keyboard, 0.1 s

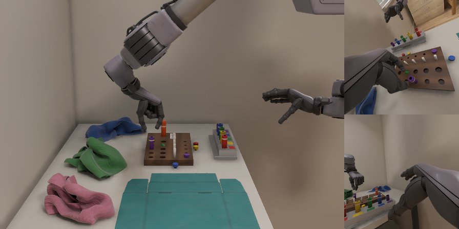R 360 401 1618, -89 44 -6, -36 -62 70, 96, tips 15 -12 123, 26 105 124, 5 106 125, -16 106 122, -40 102 103. L -71 433 1502, 0 100 0, -87 0 -49, 16, tips 15 -25 124, 22 -68 125, 5 -43 74, -11 -40 66, -27 -38 59. Base. Camera 533, 0 25 97, 100 0 0

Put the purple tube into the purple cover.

L> d1 f8 s3
